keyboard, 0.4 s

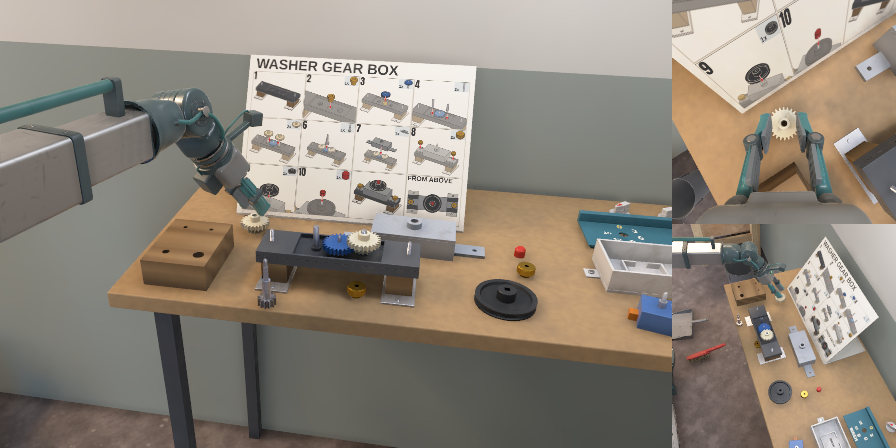R -136 449 914, 36 82 43, 77 0 -64, 32. Camera 507, 1 47 88, 100 -2 0

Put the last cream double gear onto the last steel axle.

> d2 f9 w2
